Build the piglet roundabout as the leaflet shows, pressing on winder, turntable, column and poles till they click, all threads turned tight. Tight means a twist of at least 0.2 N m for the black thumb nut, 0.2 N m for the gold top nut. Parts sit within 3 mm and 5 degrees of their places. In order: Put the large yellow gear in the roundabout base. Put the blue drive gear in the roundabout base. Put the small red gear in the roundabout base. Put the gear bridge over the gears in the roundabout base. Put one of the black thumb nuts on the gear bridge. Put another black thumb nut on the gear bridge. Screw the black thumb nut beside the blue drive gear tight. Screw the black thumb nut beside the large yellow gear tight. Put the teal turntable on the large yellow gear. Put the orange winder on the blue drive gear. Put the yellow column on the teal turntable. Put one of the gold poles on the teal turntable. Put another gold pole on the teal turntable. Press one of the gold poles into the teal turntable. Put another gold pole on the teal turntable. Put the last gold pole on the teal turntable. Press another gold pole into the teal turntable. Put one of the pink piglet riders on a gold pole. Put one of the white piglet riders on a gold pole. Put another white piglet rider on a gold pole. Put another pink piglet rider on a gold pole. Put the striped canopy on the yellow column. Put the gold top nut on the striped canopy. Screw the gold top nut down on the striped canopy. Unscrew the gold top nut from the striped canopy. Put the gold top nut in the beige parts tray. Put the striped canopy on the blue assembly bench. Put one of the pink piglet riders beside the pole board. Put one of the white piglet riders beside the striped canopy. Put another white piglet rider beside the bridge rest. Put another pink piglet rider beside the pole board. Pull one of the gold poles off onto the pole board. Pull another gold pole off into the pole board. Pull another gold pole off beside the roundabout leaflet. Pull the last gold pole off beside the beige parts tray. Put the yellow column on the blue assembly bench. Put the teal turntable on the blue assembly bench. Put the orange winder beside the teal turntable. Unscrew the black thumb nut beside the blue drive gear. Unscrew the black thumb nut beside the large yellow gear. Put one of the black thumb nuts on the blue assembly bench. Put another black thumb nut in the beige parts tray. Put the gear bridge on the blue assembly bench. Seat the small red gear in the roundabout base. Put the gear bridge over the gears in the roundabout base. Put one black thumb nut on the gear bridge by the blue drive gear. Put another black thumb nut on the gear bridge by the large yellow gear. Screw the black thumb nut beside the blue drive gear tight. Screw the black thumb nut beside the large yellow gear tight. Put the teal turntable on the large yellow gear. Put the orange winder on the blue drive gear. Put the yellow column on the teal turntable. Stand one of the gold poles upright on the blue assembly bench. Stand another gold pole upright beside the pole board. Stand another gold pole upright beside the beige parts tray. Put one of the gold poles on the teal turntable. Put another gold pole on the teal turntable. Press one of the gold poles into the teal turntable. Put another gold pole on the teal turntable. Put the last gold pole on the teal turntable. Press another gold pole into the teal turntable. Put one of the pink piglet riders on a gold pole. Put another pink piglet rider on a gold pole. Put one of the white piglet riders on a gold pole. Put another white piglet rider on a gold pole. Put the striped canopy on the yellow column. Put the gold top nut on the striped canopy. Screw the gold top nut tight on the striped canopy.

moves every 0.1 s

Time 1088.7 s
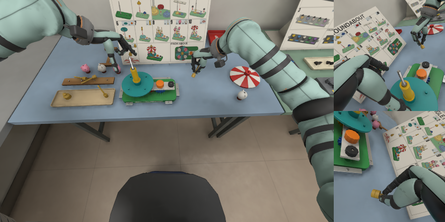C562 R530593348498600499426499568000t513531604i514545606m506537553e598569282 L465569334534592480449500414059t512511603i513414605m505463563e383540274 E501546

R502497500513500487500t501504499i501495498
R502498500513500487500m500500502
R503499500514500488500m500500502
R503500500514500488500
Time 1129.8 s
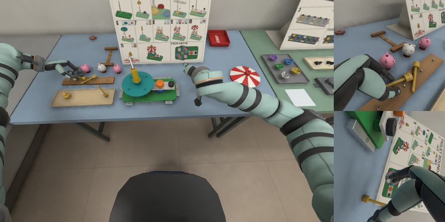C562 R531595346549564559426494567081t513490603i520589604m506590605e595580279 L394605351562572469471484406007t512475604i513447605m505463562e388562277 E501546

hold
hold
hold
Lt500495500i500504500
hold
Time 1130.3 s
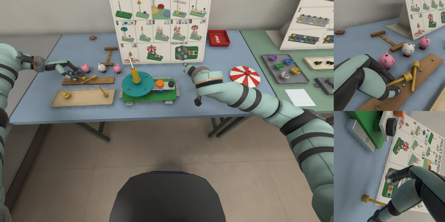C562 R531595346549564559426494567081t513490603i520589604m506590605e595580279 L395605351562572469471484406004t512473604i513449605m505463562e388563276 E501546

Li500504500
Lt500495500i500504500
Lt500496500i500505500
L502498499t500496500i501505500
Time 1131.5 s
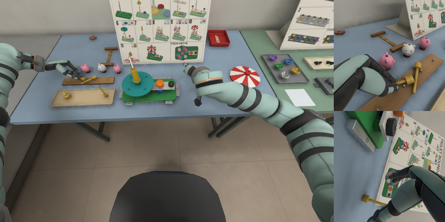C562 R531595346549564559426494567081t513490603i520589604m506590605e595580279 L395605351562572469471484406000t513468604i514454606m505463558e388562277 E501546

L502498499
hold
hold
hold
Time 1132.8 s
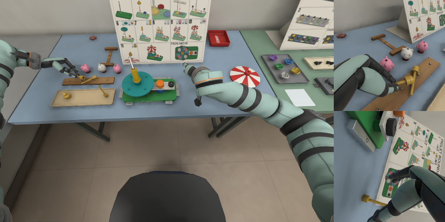C562 R531595346549564559426494567081t513490603i520589604m506590605e595580279 L395601351562572469471484406000t513468605i514454605m505463556e386562275 E501546

hold
hold
L497494496503499507500
L493490494506499515500
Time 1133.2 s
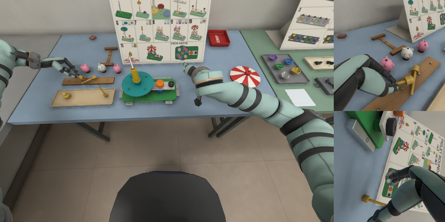C562 R531595346549564559426494567081t513490603i520589604m506590605e595579279 L394601350559575470472484405000t513468605i514454605m505463556e384562272 E501546

L492488493507499517500
L493489493507499517500t501494498
L493489494507500517500t501493497i501506498m500500499
L492489494507500517500t501492497i501507498m500499498
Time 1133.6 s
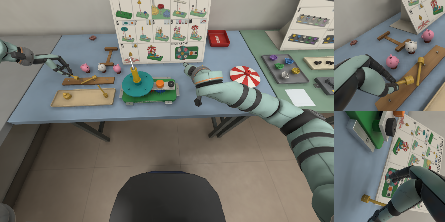C562 R531595346549564559426494567081t513490603i520589604m506590605e595580279 L389597348536591480476488404000t513468604i514454605m505463556e376557262 E501546

L492490494507499518500t501491497i501508497m500500498
L492490494507499518500t501491497i502509496m500500498
L492490494507499517500i502510496m500500498
L492490494507499517500t501490497
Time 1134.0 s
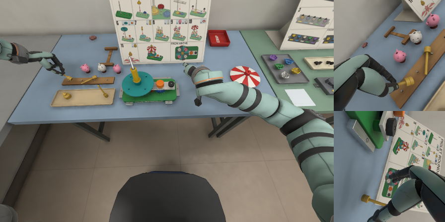C562 R531595346549564559426494567081t513490603i520589604m506590605e595580279 L385594347511599491481493402000t513465603i515457604m505463554e371551255 E501546

L492490494507499518500t501493497m500499499
L492491494507499518500t501493497
L492491494507500517500t499499501i499501501m500501510
L492490494507500517500
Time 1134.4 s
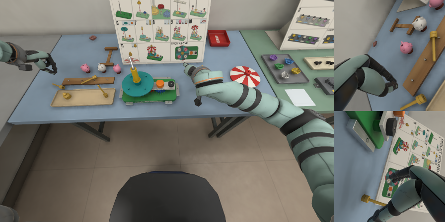C562 R531595346549564559426494567081t513490603i520589604m506590605e595580279 L380591345484599502483499402000t513465603i514457605m505463554e369544249 E501546

L492491494507499518500t500498501
L492492494507499518500t501497499i501504499m500500502
L493494494506499517500t501495498i501507498m500500498
L496496496504500510500i501506498
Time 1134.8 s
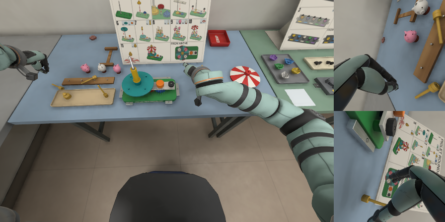C562 R531595346549564559426494567081t513490603i520589604m506590605e595580279 L375588343458590511484505401000t512466605i514457606m505464562e368540245 E501546

L499497498501500504500m500500497
hold
L501498498500500500500t501495499i501503499m500500498
Lt501495499i501501500m500500499
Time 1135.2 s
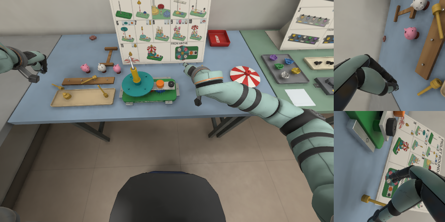C562 R531595346549564559426494567081t513490603i520589604m506590605e595579279 L375587343455589512483505402000t512467605i514459605m505464559e367539244 E501546

Li500501500m500500501
Lt501496499
Lt500494498i500504498
L500500498498502496500t500497498i500502499
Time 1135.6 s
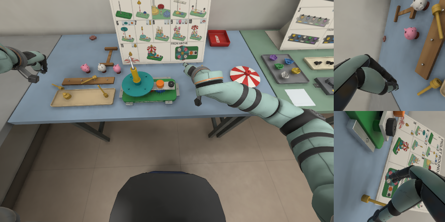C562 R531595346549564559426494567081t513490603i520589604m506590605e595580279 L374587343455589512483505402000t512466605i514457605m505464560e367539244 E501546

L499503497496504491500t501503499i500495500m500500501
L497504496495506488500t500509500i499490501m500500502
L496505496495507486500t500510500i499489500m500500503
L496505497494507485500i499492500m500500502
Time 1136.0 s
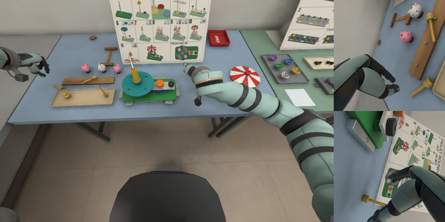C562 R531595346549564559426494567081t513490603i520589604m506590605e595580279 L374590342472596509476501403003t512472604i513449606m505464562e367538243 E501546

L497505497494507485500t500504500
L497505497494507485500
L497506496494507485500
L497506496495507485500
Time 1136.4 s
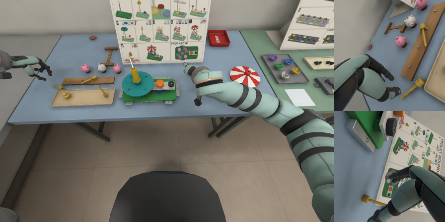C562 R531595346549564559426494567081t513490603i520589604m506590605e595580279 L373594340495600501465499406009t512476604i513445605m505464563e368544246 E501546

L497506497494507485500t501499500
L498508497495506487500
L500511497497505491500
L500508498498503495500
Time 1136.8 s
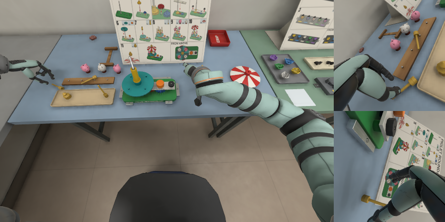C562 R531595346549564559426494567081t513490603i520589604m506590605e595579279 L372598339514599494456500410008t513475604i513445605m505464563e370552251 E501546

L501502498
hold
hold
hold
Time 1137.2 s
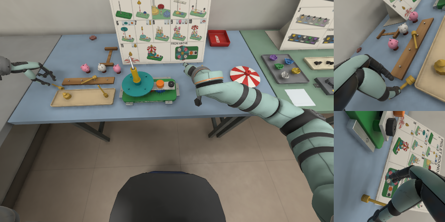C562 R531595346549564559426494567081t513490603i520589604m506590605e595580279 L372599339516598492456500410008t513475604i513445605m505464563e370553252 E501546

hold
L500498500
L499498500
hold
hold
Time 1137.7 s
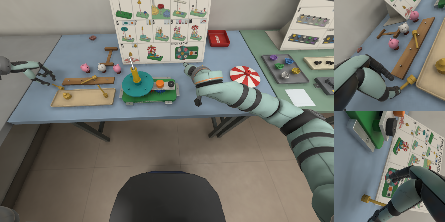C562 R531595346549564559426494567081t513490603i520589604m506590605e595580279 L371599340516598492456500410008t513475604i513445605m505464563e370553252 E501546

L501508498
L501516498
L502516499
L503512498
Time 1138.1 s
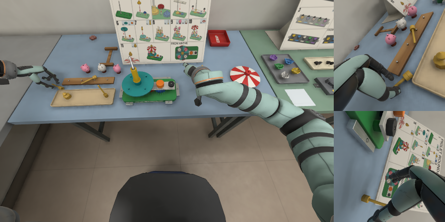C562 R531595346549564559426494567081t513490603i520589604m506590605e595580279 L372605340516598492456500410008t513475604i513445605m505464563e371557252 E501546

L502505498500499501500
hold
hold
hold
Lt500498500i500502500
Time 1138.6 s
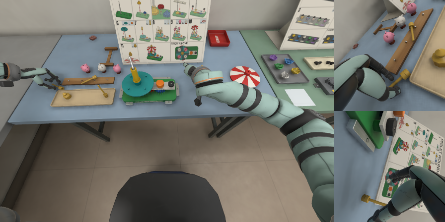C562 R531595346549564559426494567081t513490603i520589604m506590605e595580279 L372607339515599493456500410008t513475604i513446605m505464563e371557252 E501546

Lt500496500i500504500
hold
Lt499496500i500506500
Lt500497500i501506500
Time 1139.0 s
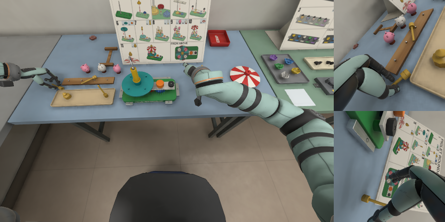C562 R531595346549564559426494567081t513490603i520589604m506590605e595580279 L372607340515599493457500410002t513471604i513449606m505464563e371557252 E501546

Lt500497500i501506500
L501500498t500496500i501507499
Li501507499
Lt500501500i500504499
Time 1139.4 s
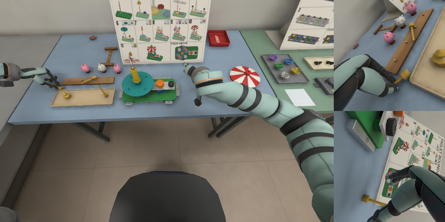C562 R531595346549564559426494567081t513490603i520589604m506590605e595580279 L372607340515599493457500410000t513469605i514453606m505464562e371557252 E501546

Lt500496499i501507498m500500499
L500499499t501495498i501507497m500500497
L494498502t501493498i501507498
L487497505t500494498m500500497
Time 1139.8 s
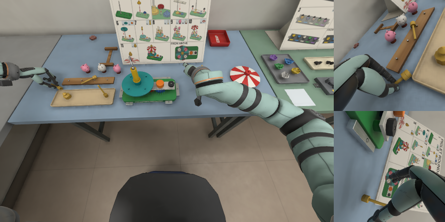C562 R531595346549564559426494567081t513490603i520589604m506590605e595580279 L370607340515599492456500410000t513469604i514455606m505464560e371558253 E501546

L482496508m500500497
L481497508500499500500
L484497504500494500500
L488497499500488501500t501494498m500499498
